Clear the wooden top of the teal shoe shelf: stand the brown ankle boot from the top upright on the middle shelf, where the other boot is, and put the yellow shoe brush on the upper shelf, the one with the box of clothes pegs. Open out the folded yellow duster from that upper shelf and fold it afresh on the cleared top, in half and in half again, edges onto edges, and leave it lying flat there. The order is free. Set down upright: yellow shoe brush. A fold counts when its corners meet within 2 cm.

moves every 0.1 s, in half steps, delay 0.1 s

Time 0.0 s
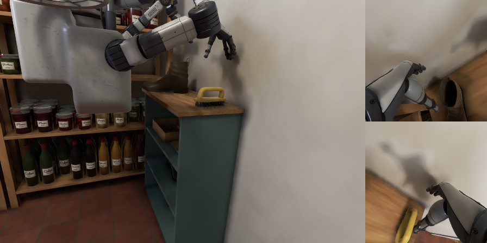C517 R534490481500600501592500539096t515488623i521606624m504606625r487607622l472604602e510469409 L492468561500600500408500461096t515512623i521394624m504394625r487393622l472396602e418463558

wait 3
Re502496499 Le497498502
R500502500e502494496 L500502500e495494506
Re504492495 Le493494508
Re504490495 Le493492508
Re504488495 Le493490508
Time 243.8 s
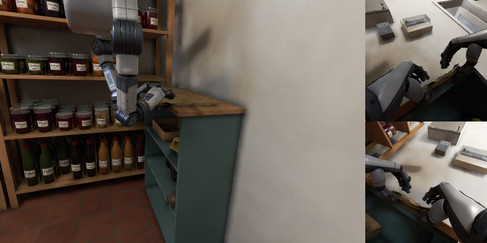C517 R479541461555538575522407530029t515523624i521568625m504565626r487568622l472575610e457487392 L471541483590541484460591507030t515477624i521434626m504430625r487434621l473431609e393487514

R496496498t500505500i500495500m500494500r500495500l500495500 L497496500t500496500i500506500m500504500r500505500l500505500
R497496500t500505500i500494500m500494500r500495500l500495500 L497496500t500496500i500506500m500504500r500505500l500505500
R498496497t500505500i500494500m500494500r500495500l500495500 L497496500t500496500i500506500m500504500r500505500l500505500
R498498497t500505500i500494500m500494500r500495500l500494500 L497496500t500495500i500506500m500504500r500505500l500505500
Rt500505500i500494500m500494499r500495500l500494500 L498498501t500495500i500506499m500504500r500505500l500505500
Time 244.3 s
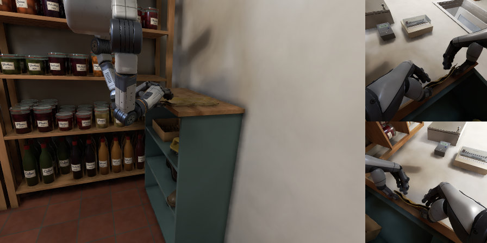C517 R478540460555538575522407530013t515530624i521559626m504556626r487560622l472567610e458486390 L470540483590541484460591507017t515471624i521442626m504436625r487441622l473439609e392487515

R499500498t500505500i500494500m500494499r500495500l500494500 L497500502t500495500i500507499m500504500r500505500l500505500
R499500498t500505500i500494500m500494500r500495500l500494500 Lt500495500i500506499m500504500r500505500l500505500
R498500497t500505500i500493499m500496500r500495500l500494500 L497502500t500495500m500504500r500505500l500505500
R499502498t500505500r500494500l501494500 L497502500t500495500i500504499m500505500r500505500l500505500
R499504498t500506499i500495498r500494500l501494500 L497502500t500494500m500505500r500504500l500505500
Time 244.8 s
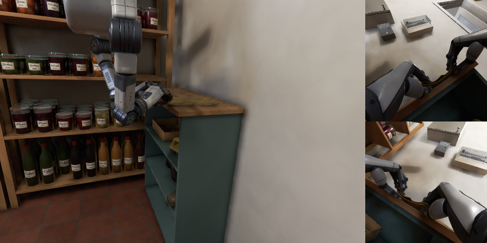C517 R478540459555538575522407530000t515536625i521551626m504548626r487553622l472558610e457486390 L469540483590541484460591507003t515465625i521450625m504442625r487449622l473447609e391486515

Rt500506499l500494499 Lt500493499m500505500l500503500
Rt500508498i500496499m500497499l500494499 Lt500492499m500505500
Rt501513496i499494498m500496498 Lt500495499i500502499m500505500
Rt501517494i499493497m501495497 Lt500496499m500505500
R501494502t501516495 L501496502t500492497i499505498m501501499
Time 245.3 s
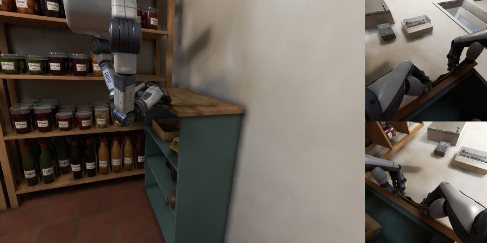C517 R478540459555538575522407530000t515536625i522549625m504547626r487547622l472549609e457486390 L469540483590541484460591507000t515462626i522449626m504449626r487453622l473451609e391487515

R501490502m501496498 L503490500t500487496i499507497m501501498
R503484500 L503484500t501483495i499509497m501502498
R503480500 L501480502t501484495
R503482500 L501482502
R502488499 L501486502
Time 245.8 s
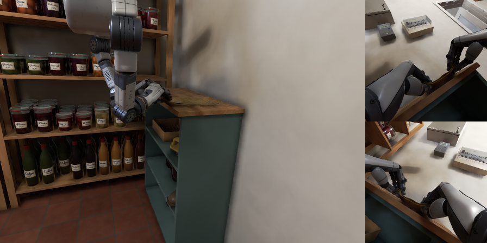C517 R478537460555538575522407530000t515537625i522550626m504548626r487547622l472549609e458484387 L469537483590541484460591507000t515461625i522448626m504449626r487453622l473451609e389485517

R500494500
R500498500
hold
hold
R506488501497496510500 L505490504495510506500
R508476501494492522500 L510478507488520514500
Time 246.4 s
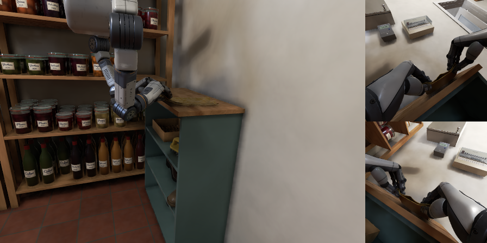C517 R478535460555538575522407530000t515537625i522550626m504548626r487547622l472549609e459484385 L469535484590541484460591507000t515461625i522449626m504449626r487453622l473451609e388484518

R514466502492492530500 L513466508484520522500
R517458503493492535500 L517458510482518526500
R524456505495494534500 L523458511483516525500e499466563
R531456509494494532500 L532460514485512523500e509470553
R538460512495494531500 L541462515484508522500e512476541
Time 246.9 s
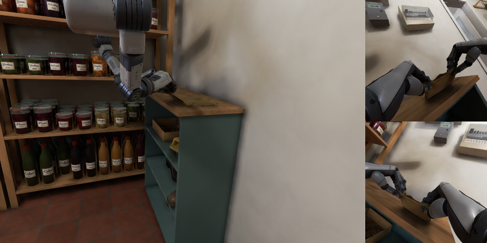C517 R482527461537555575544419538000t515537625i522550626m504548626r487547622l472549609e467473372 L473527485576553463444583502000t515461625i522449626m504449626r487453622l473451609e386477533

R542466514497496530500 L543466515485506521500
R548470515498498528500 L547470517488504521500
R552472517498498528500 L554474520488502521500
R557480518500500527500 L560480521488500521500
R560486518499500526500 L563486521490498520500
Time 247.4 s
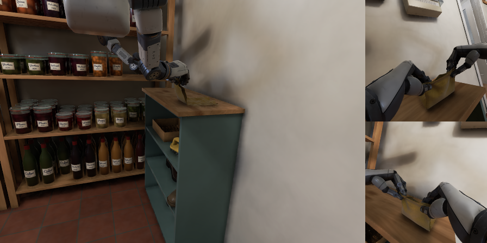C517 R494518465517565574564436542000t515537625i522550626m504548626r487547622l472549609e475462367 L485518489562562451428569496000t515461625i522449626m504449626r487453622l473451609e390472542

R561490520499502526500e530486508 L564490520493496520500
R561496520499504526500 L565496522494494522500
R561504520496504525500 L564502523492494523500
R563508518493506525500 L564508523493494525500
R559514519493506525500 L561514520496492528500
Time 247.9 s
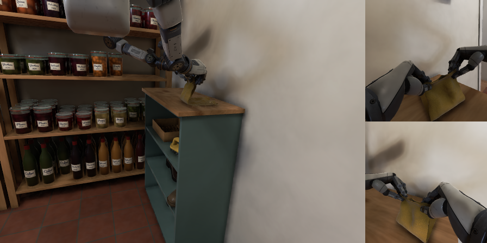C517 R510516470502569573579454541000t515537625i522550626m504548626r487547622l472549609e483460369 L502517494550569447415552488000t515461625i522449626m504449626r487453622l473451609e399476541

R555520517493508525500 L557520518497490530500
R551524515492508523500 L553524518497490530500
R546528516490508524500 L550528518498492531500
R541532515489510525500 L545532514499492533500
R535536511488510524500 L538534512499492533500
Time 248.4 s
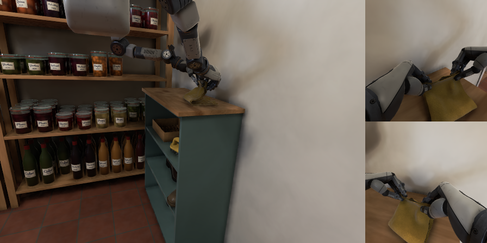C517 R524522475490572568590477538000t515538625i522550626m504548626r487547622l472549609e491460377 L517522499533578447406526480000t515461625i522449626m504449626r487453622l473451609e412484530

R528534507489508515500 L528534507502492526500
R519532506491506509500 L519530506506494518500
R511530505 L512530503507496512500
R507530502494502499500 L511528502507496510500
R506524501493502498500 L507522500509496509500
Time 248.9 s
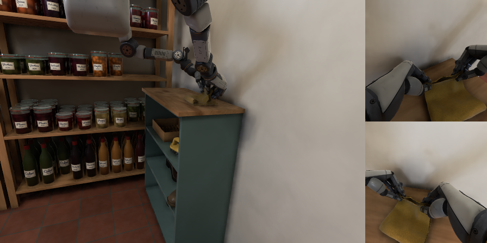C517 R531531477484576563594492533000t515538625i522550626m504548626r487547622l472549609e498460386 L524532501518585450403506474000t515461625i522449626m504449626r487453622l473451609e425485525

R506514501 L506514501509496509500
R503508500497502500500 L503508500
hold
hold
hold
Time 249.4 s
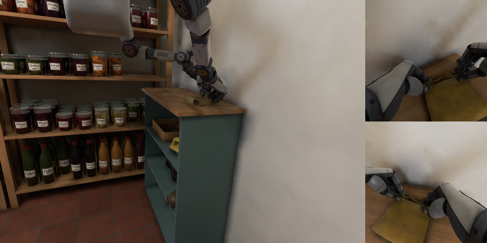C517 R532535477486578561594492532000t515538625i522550626m504548626r487547622l472549609e498461388 L525535502514588455404501472000t515461625i522449626m504449626r487453622l473451609e428485522

R503500500 L506500501
R507500502 L512500503
R510500503 L515500504
R510502503 L514502505
Rt501508497i499497499m500501499r500505500l499505501 L508502504t501491496i498504498m500499499r500496500l499495500
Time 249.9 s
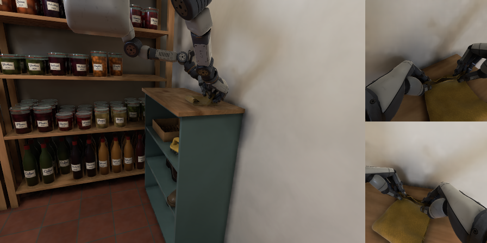C517 R533535477486578561594492532000t515538625i522550626m504548626r487547622l472549609e499461389 L528536502514588455404501472000t515461625i522449626m504449626r487453622l473451609e430485522

R504500502t500498499i499508501m499512500r499515502l499512501 L505500504t500503499i499493500m500491500r500489500l499490501
R504498502t500490499i499516501m500515500r499517500l500517501 L504498502t500511499i499487500m500487500r500484501l499484500
R506500501t500488500i499513499m500514500r501512500 L506498501t501513500i500482501m500486501r501489500
R506500501t500491500i500511499m500510499r501508499l501507499 L506500501i500489499m500491500r500491500l500493499
R506500501i500504499l501505499 L507500502i500496499m500496500r500494499l501494500
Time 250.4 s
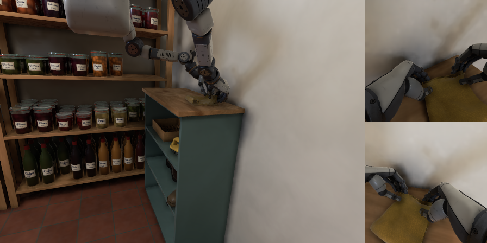C517 R535535478486578561594492532020t515529624i521564626m504563626r487563622l472565610e499461390 L529535503514588455404502472021t515470624i521434627m504436626r488438622l472436609e432484523

R507498502 Lt500501500i500501499l501496500
R505498504 L507498502r500498500
R505500504 L507498502502500499500
R507500502500498497500 L507498502502500496500
R512498506502498493500 L510498503506500488500
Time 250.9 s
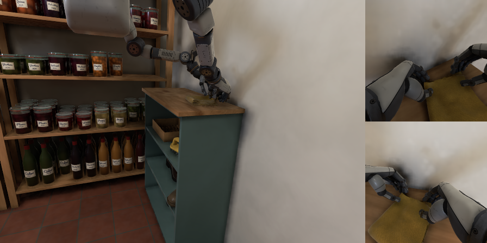C517 R536535479486578561594492532025t515527624i521566625m504567625r488567622l473569609e500461391 L531535504515589456404502472024t515473624i521433625m504433625r487433622l473431609e433484523

R516498505505500489500 L512498503509500481500
R518498507506500488500 L515498504510500476500
R515496504508500487500 L515494504510500476500
R507484502509502481500 L507484502509500481500
R498472497509502479500 L497472500505500486500
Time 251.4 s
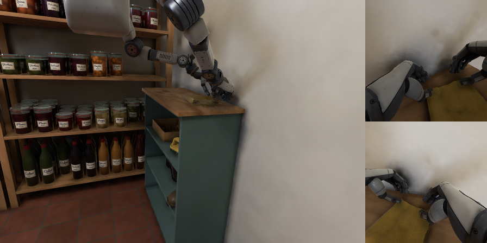C517 R540534480494576565593480532025t515527624i521566625m504567625r488567622l473569609e495467391 L535534505531588463406522473024t515473624i521433625m504433625r487433622l473431609e431485521

R481464491509500481500 L481466494
R464464484507500485500 L463468490500500497500
R447468479 L443472487
R437476474 L434476484
R444482477 L441482484
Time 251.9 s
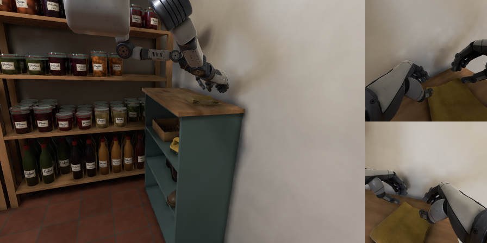C517 R532525476504573568589466530025t515527624i521566625m504567625r488567622l473569609e487469382 L526525503536586465407527474024t515473624i521433625m504433625r487433622l473431609e421488520

R461488484 L459488488
R480494493 L478494494
hold
hold
hold
R494502502495498496500t500505500i500496500m500496500r500494500l500496500 L496504498506504501500t500495500i500505500m500505500r500505500l500505500
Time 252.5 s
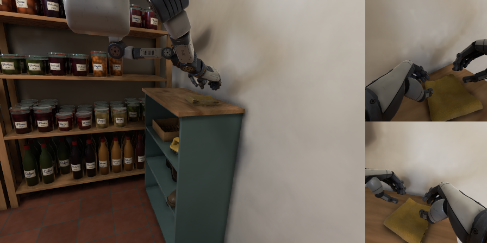C517 R525523473504573568589467530025t515527624i521566625m504567625r488567622l473569609e485465376 L518523501536586464407527474024t515473624i521433625m504433625r487433622l473431609e411489519

R487504502490498493500 L491506494508506501500
R482506503483496487500i500495500r500494500l500495500 L486508491511508502500t500495500i500505500m500505500r500505500l500505500
R476510505479494485500t500503500i500495500m500496500r500494500l500496500 L482510489516512501500t500496500i500505500m500505500r500505500l500505500
R474512504477494485500t499503500i500495500m500496500r500494500l500496500 L479512488518512501500t500496500i500505500m500505500r500505500l500505500
R474512504475494483500t499503500i500495500m500496500r500494500l500496500 L479512488517512503500t500496500i500505500m500505500r500505500l500505500
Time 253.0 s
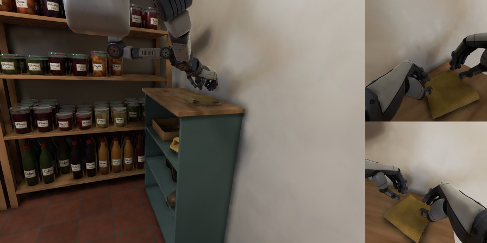C517 R521524474508580560585463537015t516532624i521561625m504563625r487560622l473564609e487464377 L515525499532590470406528482013t515467624i521439625m504439625r487439622l473437609e410488520

R474512504474492484500t500503500i500495500m500496500r500494499l500496500 L479510488517514503500t500495500i500505500m500505500r500506500l500505500
R474512504475492486500t500504500i500495500m500496500l500496500 L479512488518514504500t500495500i500505500m500505500r500505500l500505500
R474512504477492485500t500504500i500495500m500496500r500497500l500496500 L481514487517512503500t500495500i500506500m500505500r500505500l500505500
R475514503479494485500t500504500i500495500m500496500l500495500 L481514487516510501500t500495500m500504500
R482518503485496489500t500504500m500496500l500495500 L483518490511508502500t500497499i500503499m500502499
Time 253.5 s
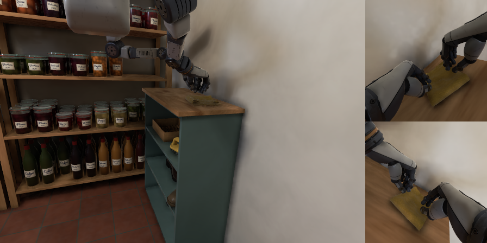C517 R514528474517590541577462551003t515537624i521554626m504556625r487552621l473558609e489465381 L509528496527594482404528498000t515461625i521447626m504447626r487447622l473445609e407488521

R487522502492498496500t500504500m500496500 L489522495506504501500t500492498i499505498m500503499
R490526500m500499500 L492526496t501489496i499507497m500503498
R492524499t500505499i500496499m500499500 L492524496t500495499i499504499m500501500
R490520497500500500500t501509497i500494498m500498499 L493520498i500504499
R492516499t501508497 L492516499m500501500
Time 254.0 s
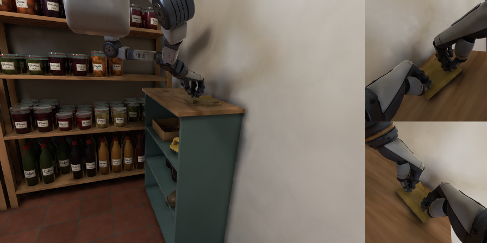C517 R510534474521592534574462556000t515541625i521552626m504552625r487551622l473553609e488469384 L506534495526595486404527503000t515457624i521448626m504450625r487449622l473447609e405488519

R493514500t501504499i499497499m500499500 L492512499t501497499i500503499
R494514499 L493514500t501494498i499505498m500502499r500504500l500504500
R496512498i499495498r500496500l500498500 L497512500t501489496i499507497m500503498
R499510498t501507497i500492497m500499499l500496500 L499512498t501488495i499508497
R500508500t502511496i499490496m501498499 L499508498m500503499
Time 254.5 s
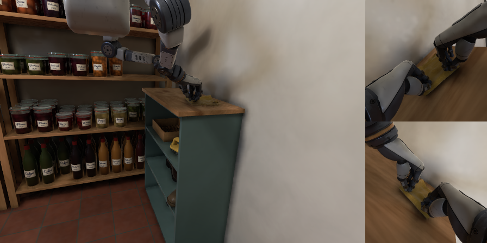C517 R509538474521592534574462556000t515542624i521551626m504551625r487550622l473552609e486471384 L504538494526595486404527503000t515458624i521449626m504450625r487452622l472449610e403488519

L500504500t502489496
R500498500 L500498500
R500492500m500498499 L500492500
R500480500 L500480500
R500474500 L501474502
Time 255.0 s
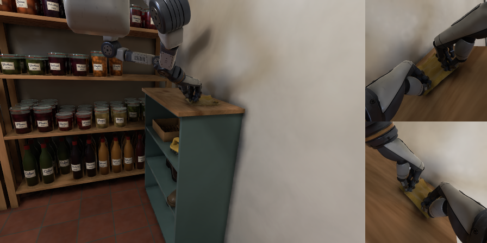C517 R508538474521592534574462556000t514543624i520550626m505550625r487547622l473549609e486471384 L504539494526595486404527503000t514457624i521449626m504451625r487453622l473451609e403488518

R502482499 L500482500
L500492500
R500498500
Ri500494497r500504500l500504500 Lt501492498i499506498m500501499r500496500l500499500
Ll500496500
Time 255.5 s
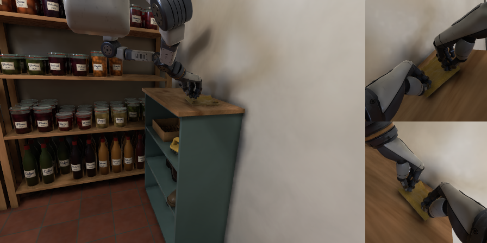C517 R509535474521592534574462556000t514543624i520550626m504550624r487547622l473549609e487469383 L504535494526595486404527503000t514457624i521449626m504451625r487453622l473451609e403488519

Lt501493498r500497500
Rt501505498i500495498m500499500 Lt501494498i500505498
R500498500t501502499i500497499m500501500l500501500 L500498500t501497499i500503499m501500500
R499486496500500497500t501495500i500504501m500506501r500506500l499506501 L496486501502500499500t501504500i501496500m500494501r500494501l499494501
R496472488502500496500t500484501i501515502m500517502r500512500l498515501 L490470503502500496500t501515500i501485501m500484501r500488500l498487501
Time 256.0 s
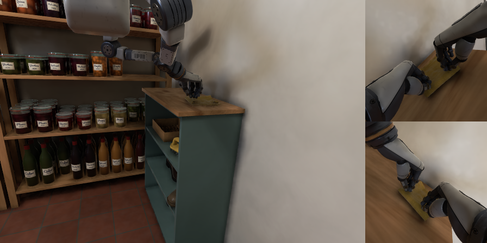C517 R508534474521592534574462556000t514543624i522551625m504551625r487551622l473553609e487469383 L504535494526595486404527503000t514457624i521448626m504450625r487449622l473447609e403488519

R490464475504500492500t500478501i500521501m500519501r500523501l499518501 L478464506504500492500t500523500i500484500m500479502r500478500l498481500
R484464465507500485500t500481501i499518500m500514500r500517500l500514500 L464466512507500485500t500520500i499482500m500486499l500486500
R478468456509500481500i499511498m500510499r500512499l501509499 L452468513507502480500i499489499m500489499r500487500l501492499
R475474452509498479500l501507499 L445474516509504479500l501494499
R468484446511494477500 L436484517508506477500l501495499
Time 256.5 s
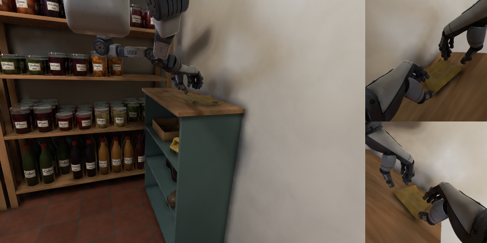C517 R505525466531587538569452554036t515521625i521573626m504571626r487573622l472572610e484465375 L496526497537593491407537505035t515480625i521428626m504430625r487427622l472428610e391485520

R460492442514492475500r500501500 L426492521508508474500i500499500
R456496440514492475500 L422494522510510473500
R459496443512492476500 L424494521511510475500
R466498453510492480500 L436496517509508479500
R475498469508494484500 L455500513505506486500
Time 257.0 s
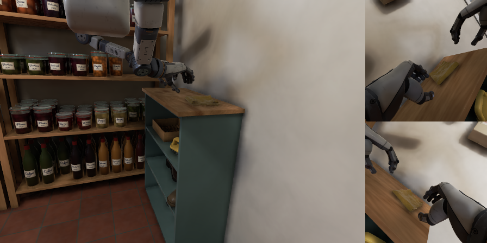C517 R496522451546573550552432552041t515519625i521575625m504575625r487575621l472577609e477460365 L477522503557582495420557516040t515481624i521426626m504426625r487425622l473423609e369472521

R488500484 L477500509502504493500
R498500497 L495500504
hold
R500500500
hold
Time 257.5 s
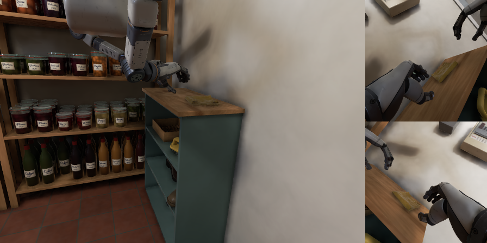C517 R492521447550568554546427550041t515519625i521575625m504575625r487575621l472577609e475460364 L472521504563578495424562520040t515481624i521426626m504426625r487425622l473423609e365468520

hold
hold
hold
hold
hold
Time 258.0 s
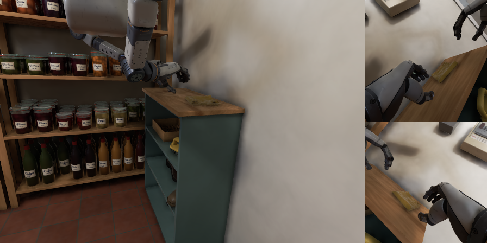C517 R492521447550568554546427550041t515519625i521575625m504575625r487575621l472577609e475460364 L472521504563578495424562520040t515481624i521426626m504426625r487425622l473423609e365468520

done
